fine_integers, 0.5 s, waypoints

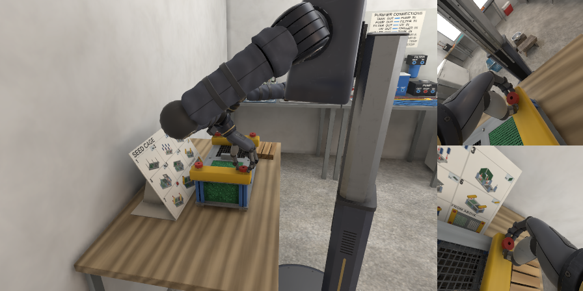R 513 -214 180, 0 0 -100, 100 3 0, 24, tips 14 28 124, 24 68 125, 6 66 125, -10 42 56, -22 42 51. L 262 70 181, 1 -1 -100, 99 16 1, 24, tips 15 -26 124, 23 -66 125, 6 -65 125, -10 -40 58, -21 -40 53. Base. Camera -69 875 647, 43 -81 -40, -89 -46 -3
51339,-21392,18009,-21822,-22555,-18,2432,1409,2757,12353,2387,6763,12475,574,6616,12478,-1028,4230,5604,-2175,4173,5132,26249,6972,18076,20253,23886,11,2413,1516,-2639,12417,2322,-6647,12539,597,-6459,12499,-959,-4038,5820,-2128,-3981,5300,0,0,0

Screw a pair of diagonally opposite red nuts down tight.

51403,-21366,17940,-28183,-13898,-7,847,1545,3620,12178,2305,6371,12382,563,6194,12318,-1028,4330,5604,-2132,4176,5141,26228,7004,17950,29378,10935,74,898,1479,-3490,12219,2325,-6046,12438,597,-6083,12394,-968,-4091,5718,-2147,-4148,5111,-6,-1,-2
